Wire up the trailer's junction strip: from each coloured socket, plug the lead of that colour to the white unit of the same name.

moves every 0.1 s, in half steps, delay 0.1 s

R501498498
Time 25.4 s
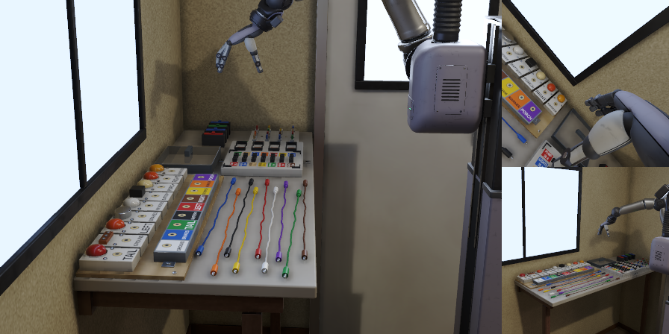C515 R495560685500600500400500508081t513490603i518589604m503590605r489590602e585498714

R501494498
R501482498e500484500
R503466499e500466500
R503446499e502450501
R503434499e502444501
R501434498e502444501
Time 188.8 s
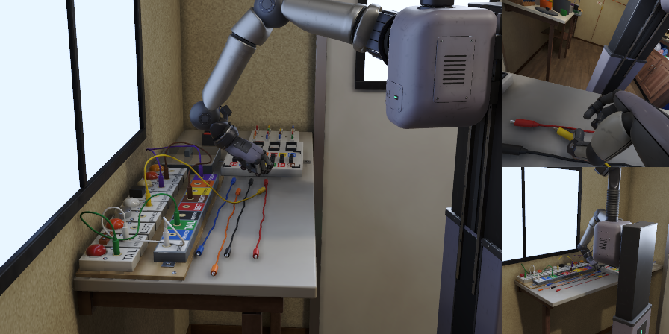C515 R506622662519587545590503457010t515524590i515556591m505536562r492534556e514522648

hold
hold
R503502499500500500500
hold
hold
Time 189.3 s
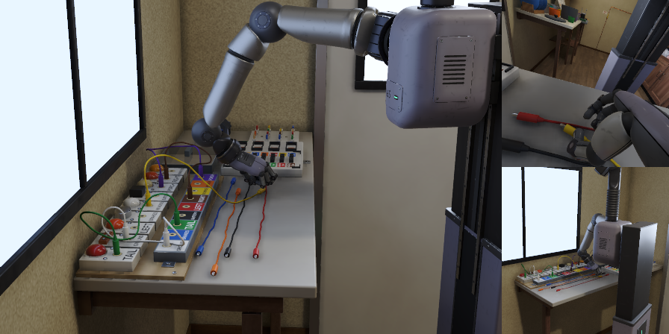C515 R508628663520586547592500461010t515524590i515556591m505536562r492534556e513528646

R500514500
R500528500
R500536500
R500534500
R501526498
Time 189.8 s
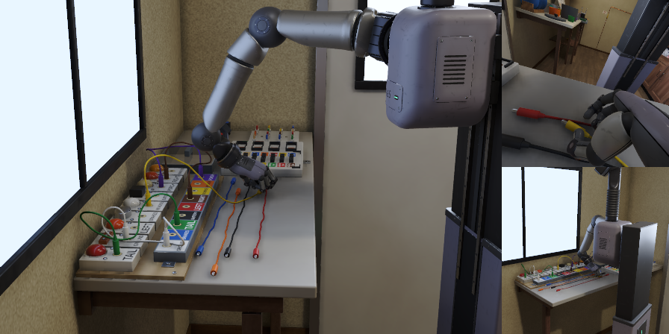C515 R508631664520586547592500461010t515524590i515556591m505536562r492534556e512532646

R501516498
R501508498
hold
hold
Ri499500502
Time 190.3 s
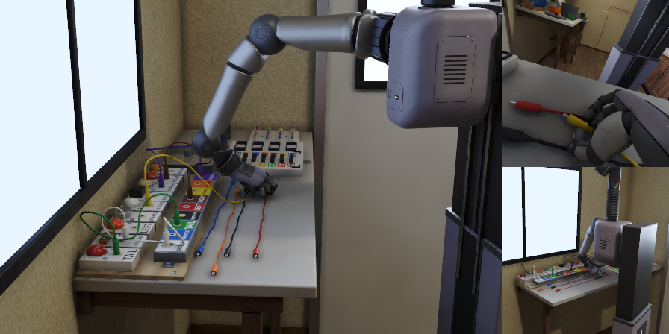C515 R508635664520586547592500461010t515524590i515555590m505536562r492534556e512535645

hold
hold
hold
Ri499501502
hold
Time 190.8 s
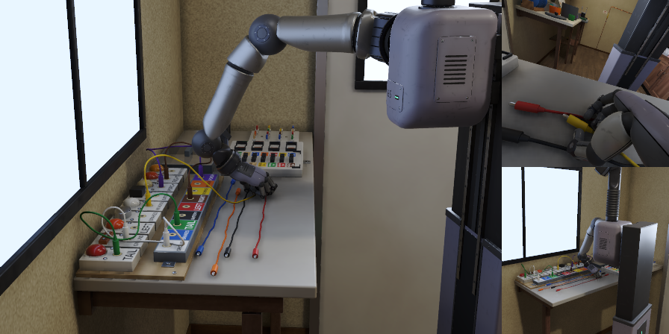C515 R508635663521586547592500461009t515524590i515555591m505536562r492534556e512535645

hold
hold
hold
hold
Ri499502502
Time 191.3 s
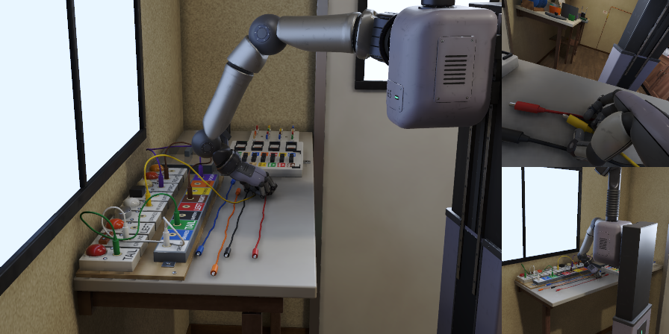C515 R508634663521586547592499461009t515524590i515555591m505536562r492534556e512535645

Rt500505500i500496501
hold
Ri500499500
Ri500501500
hold
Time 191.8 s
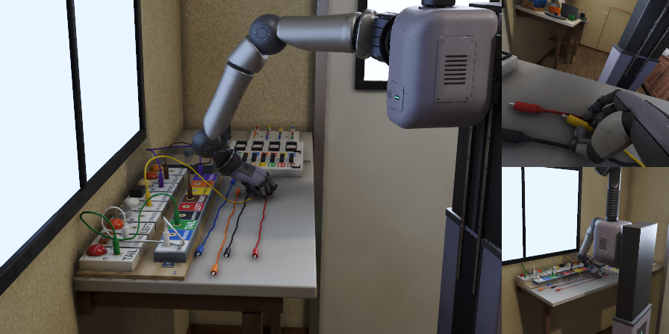C515 R508634663521586547592499461005t515527591i515554592m505536562r492534556e512535645

Rt500501500
Rt500498499i500498500
Rt500502498i500494499m500500498r500500498
Rt501506496i501491497m500500497
Rt501508496i502490496r500500497
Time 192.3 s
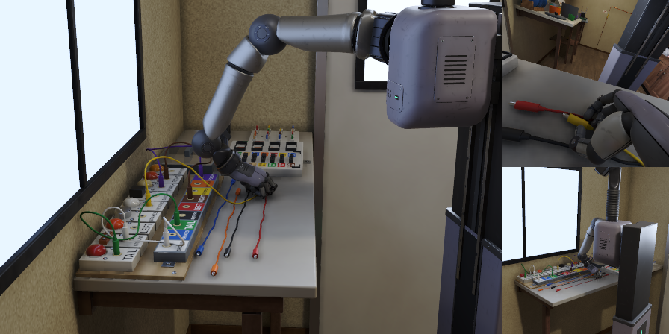C515 R508635663521586547592499461004t515528590i515554591m505536562r492534555e512535645

Rt500497501i500502501m500500502r500500501
Rt500501500i500499500m500500502r500500501
Rt500505499i500495499m500500499r500500499
Rt501508497i501492498
R501492498t500508497
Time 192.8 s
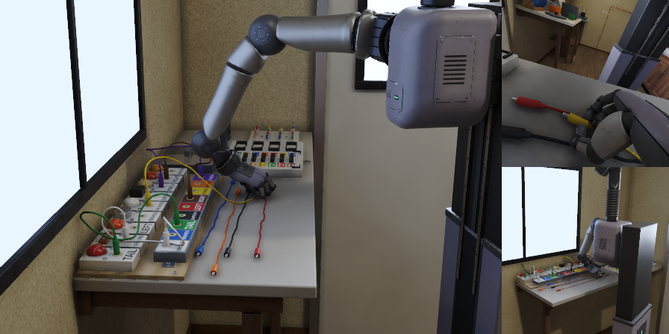C515 R508635663520586547592500461001t515530589i516551589m505536561r492534554e512535645

R500466500t500508496i501492497m500500497r500500498
R498434499501502503500t500509496i501491496r500500498
R495396496501506511500m500500497r500500498
R489376490499512523500m500500497r500500498
R478378484497524539500
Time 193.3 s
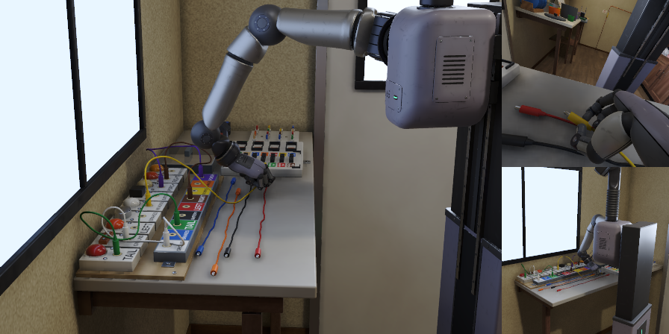C515 R507630664520586547592500460000t515531590i515550591m505536557r492534551e513527647

R469396479496534556500m500500498r500500498
R461424476495540564500
R458446475493542570500
R456462473493544571500m500501499r500501499
R456472473491544571500
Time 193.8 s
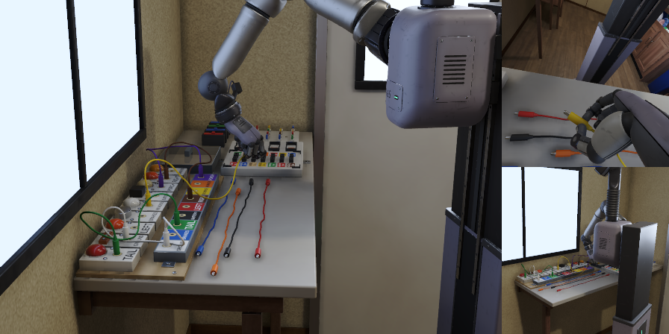C515 R500609660498590543576529442000t515531590i515550591m505536554r492534548e525504655

R456476473489546570500
R456478475487546570500
R456480475485546569500r500501499
R454480474481546570500
R455480472479546569500
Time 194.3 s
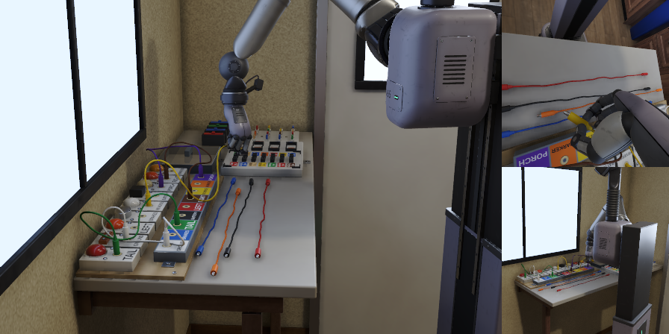C515 R491604655469585541535551422000t515531590i515550591m505537553r492535548e537495660

R455480472477546568500
R456480473475546568500
R456480475471544566500
R455480476469544566500
R455482476469544566500e511554550
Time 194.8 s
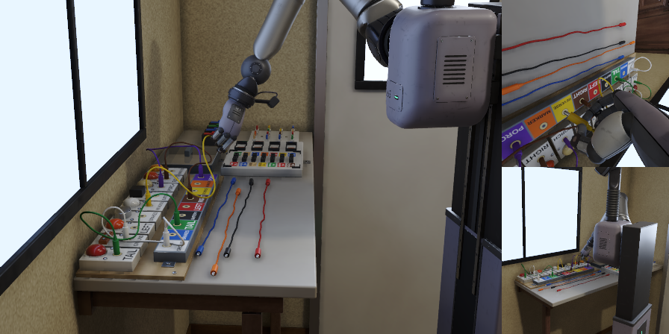C515 R481600650446572542487542410000t515531590i515550591m505537553r492536547e542493664

R453488476469544566500
R455502476472542564500
R456528481474540559500
R461552489479534550500
R470572501487524533500
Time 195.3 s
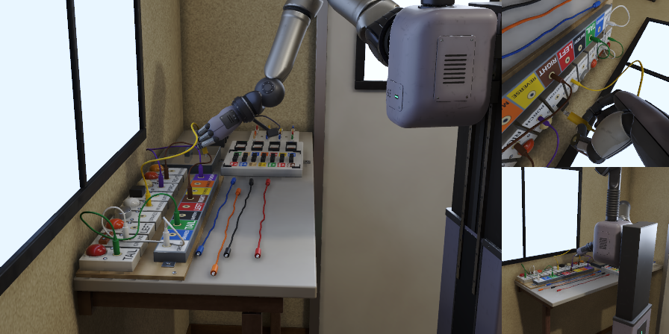C515 R472599645431555546450510414000t515531590i515550591m505537553r492536547e542508674

R478582509
R484580509
R490572505e464554482
R496550501
hold
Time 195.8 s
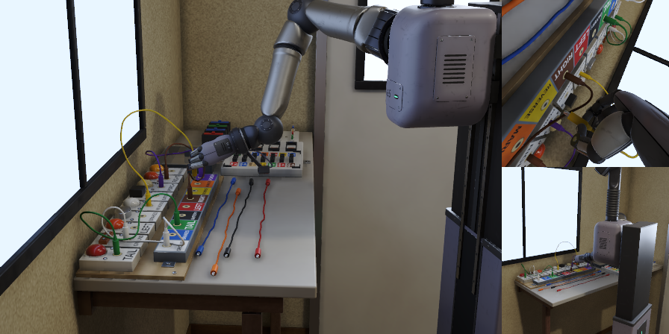C515 R467612646429548551440497420000t515531590i515550591m505537553r492536547e534527674

hold
R501502498500500500500
hold
hold
hold
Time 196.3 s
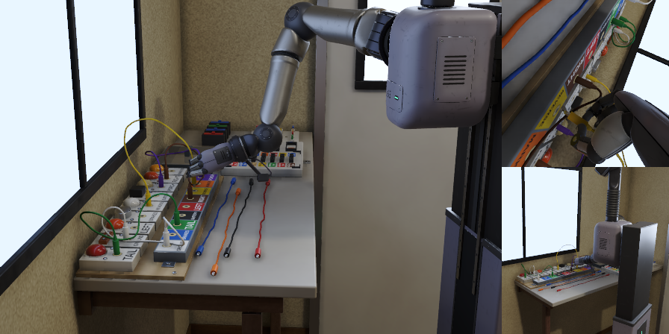C515 R467617647428548551440496420000t515531590i515550591m505537553r492536547e533530673

hold
R503502499510500508500
R503506499517500512500
R503508499519500513500
R501510498
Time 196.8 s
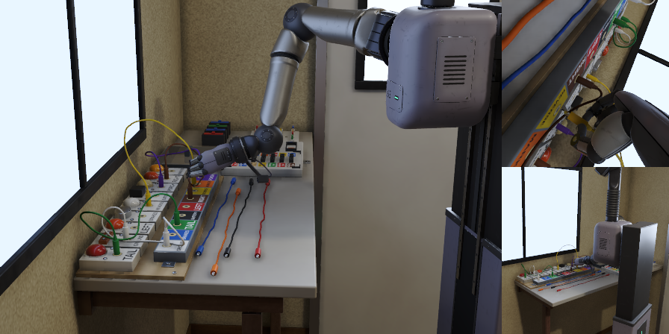C515 R467617647427544552441497420000t515531590i515550591m505537553r492536547e532531672

R501510498
R503512499502500501500
R503512499497500495500
R501512498493500489500
R501510498486500480500
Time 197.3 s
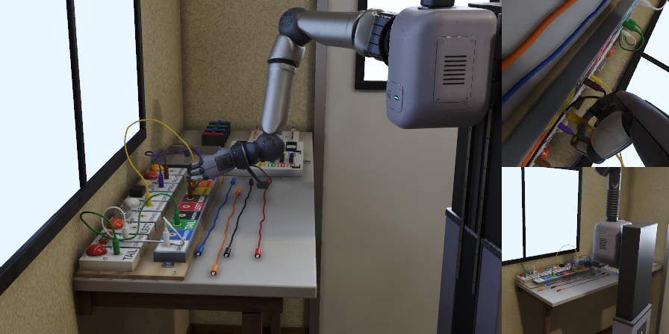C515 R467619647426539554440499420000t515531590i515550591m505537553r492536547e529533670

R500508500478500471500
R502506501472498465500
R503506499470498464500
R503504499477498473500
R503504499487500483500
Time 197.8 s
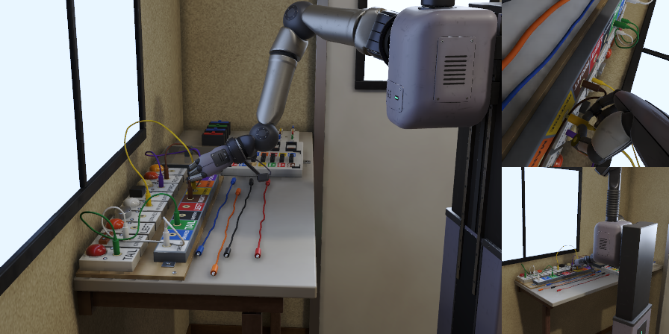C515 R467620647432556548441498420000t514531590i515550591m505537553r492536547e533529673

hold
hold
hold
hold
R504506499497500503500t503516491i503485491r500500501
R506510502494500506500t505522484i505479484
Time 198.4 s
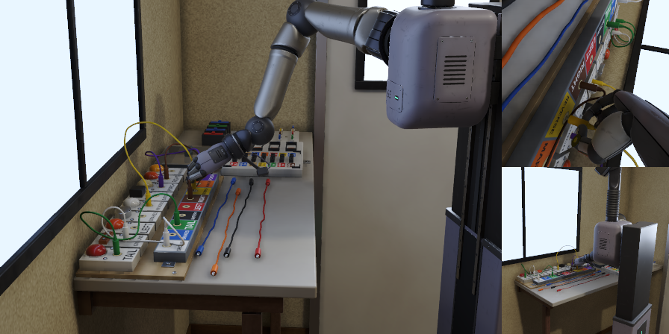C515 R467621647438565543441497420000t514531590i515550591m505537553r492536547e534527674

R508512503490500509500t505523484i505478484
R507516504489500507500i505478483
R505518504490500505500t505523483r500500499
R503518503492500504500
R504518501492500504500
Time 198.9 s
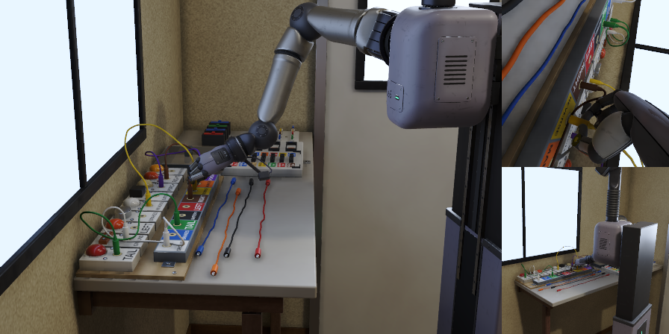C515 R467622647435564540441489420000t513532590i515550592m505537553r492536547e536531676

R504518501
R504516501496500501500
R501514503498500499500
R502510501504500495500
R501504498509500492500e500496500
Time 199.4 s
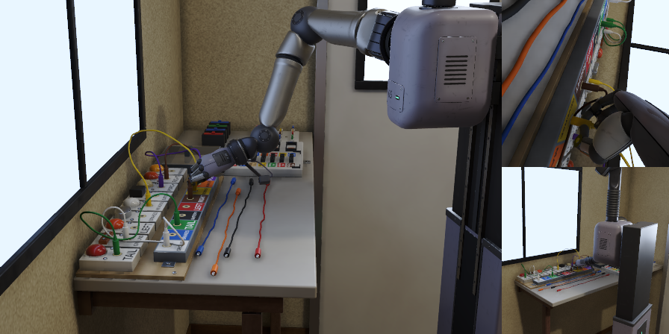C515 R467623647433564537441485420000t511533589i515551592m505537553r492536546e536533676

R501500498510500491500
R501498498509500492500
Ri506476482
R503500499503500497500
hold
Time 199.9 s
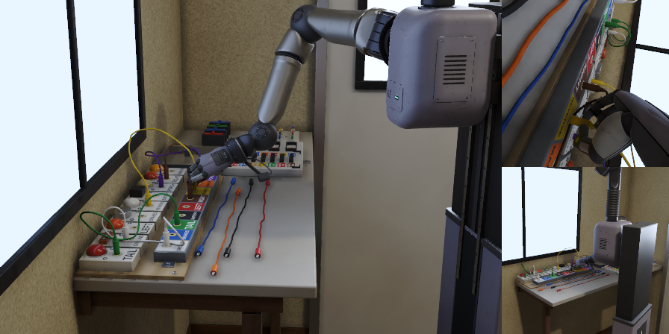C515 R467622647435565540441491420000t512532590i515550592m505537553r492536547e537531676

hold
hold
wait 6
R501496498
R501492498
R501488498
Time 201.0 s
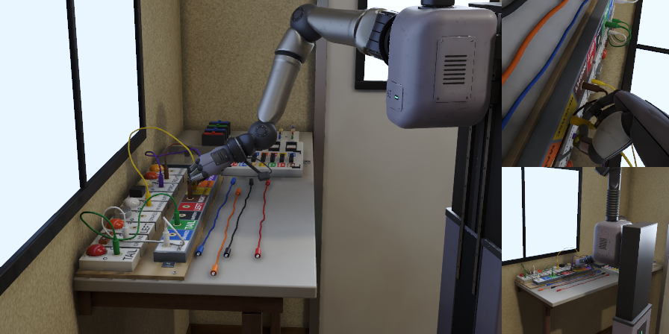C515 R467622647435565540441491420000t513532590i515550592m505537553r492536547e537531676

R501484498t506524482i506476481
R501482498
R501480496
R501478496
R503482497
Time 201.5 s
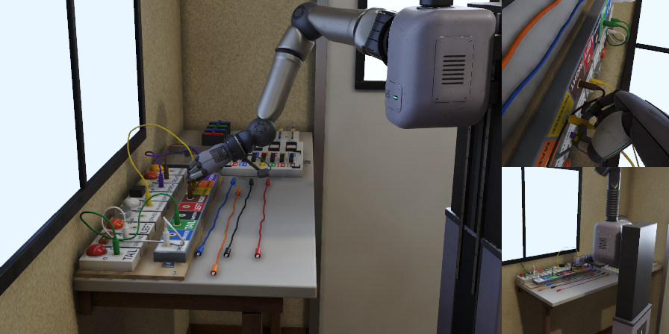C515 R467620647436565541441492420000t514532591i515550593m505537553r492536547e538530677

R501486498
R500488500
R501486498
R503486499
hold
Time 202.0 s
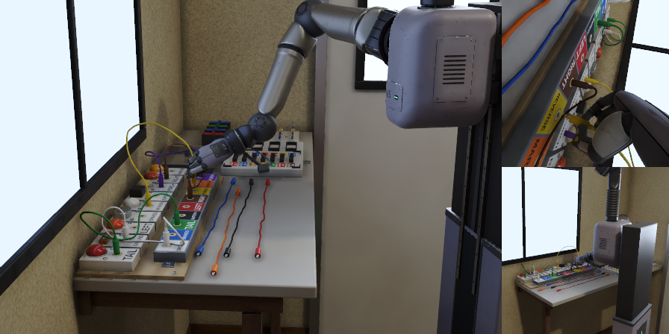C515 R467617647436565540441491420000t514532590i515550593m505537553r492536547e539528678

hold
hold
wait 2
Rt505523483i506477482m500501499
Rt504520487i505480486
Rt504517490i504483489
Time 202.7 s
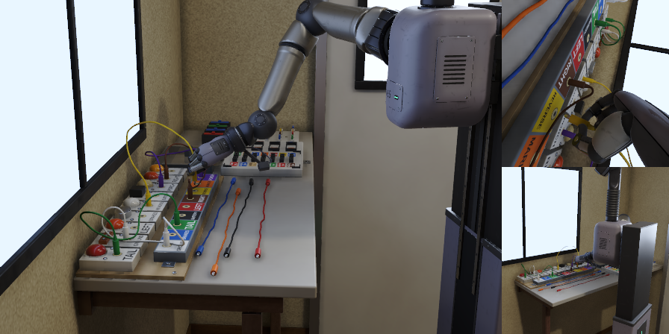C515 R467616647436565540441491420000t514532590i515550593m505537553r492536547e540527678

Rt503515491i503484490
Rt503513492i503486491
Rt503512493i503487492
Ri502488493
Rt502511494
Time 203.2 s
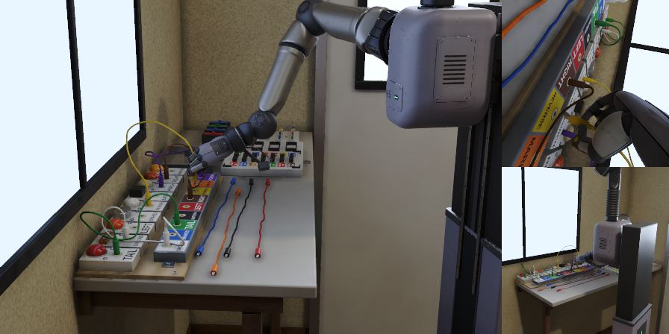C515 R467616647436565540441491420000t513532591i515550593m505538552r492536547e540527678

R499500497502500501500i502489494
R489504496507500504500t502510495
R479510495514500509500
R479514495
R487516496509500505500
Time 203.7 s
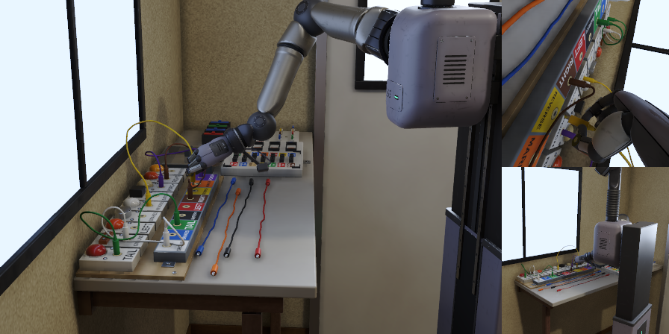C515 R466617647435563542441493420000t514531591i515550593m505538552r492536547e538528677

R495514496i502490495
R501510498
R511504499
R519500500i502490494
R527500501
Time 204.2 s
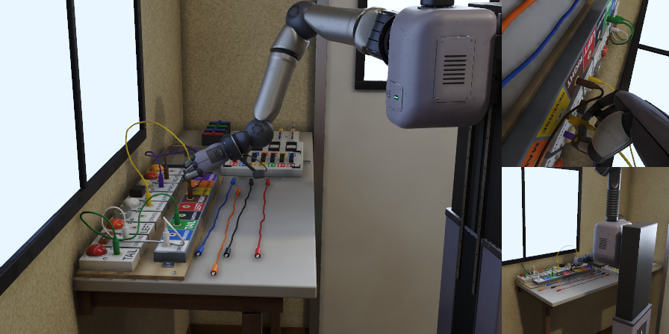C515 R464619646433560544441494419000t514531591i515550593m505538552r492536547e534529674

R532498500t502507497i502492496
R534500501t501506497i501493496
R534498501m500499501e526506517
R531498502t501505498i501494497r500500501e528508518
R527498501m500499502
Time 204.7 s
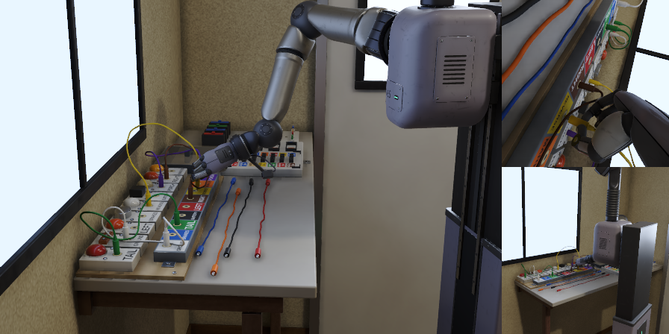C515 R470620647433560544441494419000t514531591i515550593m505538552r492536547e537529676

R509498499r500500502
R489498496
R470496496
R464496494
R470494496
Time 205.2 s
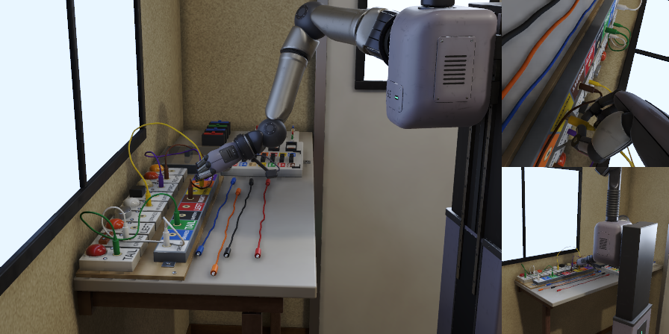C515 R471619647433560544441494419000t514531591i515550593m505537554r492536548e539530677

R482494496
R491494497
hold
hold
hold
